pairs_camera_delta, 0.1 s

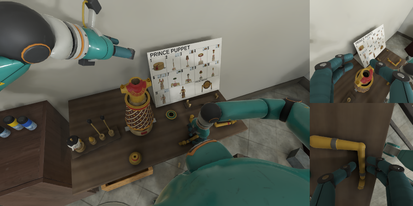R 189 169 725, -5 58 82, 48 73 -48, 23, tips 0 -20 145, 12 20 147, -12 19 147. L -90 -147 401, 35 -26 90, 89 39 -23, 36, tips 0 27 145, 12 -26 147, -12 -26 147. Base. Camera 709, 3 -57 -82

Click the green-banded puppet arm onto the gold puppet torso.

R: position x=+0 y=+0 z=+0 grip=-9 thumb thumb_x=+0 thumb_y=+5 thumb_z=+0 index index_x=+0 index_y=-5 index_z=+0 middle middle_x=+0 middle_y=-6 middle_z=+0 | L: position x=+0 y=+0 z=+0 grip=+1 thumb thumb_x=+0 thumb_y=+0 thumb_z=+0 index index_x=+0 index_y=+0 index_z=+0 middle middle_x=+0 middle_y=+0 middle_z=+0 | base forward=+0 left=+0 turn_left=+0.0
